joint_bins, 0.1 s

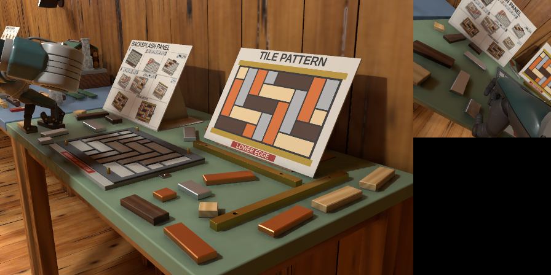R joints 72 12 -102 122 30 -98 105, 385 109 891, 2 0 -100, 100 9 2, 28, tips 16 18 107, 16 76 108, 6 44 74, -10 40 66, -22 39 60. Torso joints 718. Base. Camera 197 -1197 1232, 47 83 -29, 87 -50 -2

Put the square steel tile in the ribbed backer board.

127 128 127 128 127 128 128 74 128 128 128 128 128 128 128 128 128 128 128 128 128 128 128 128 128 128 128
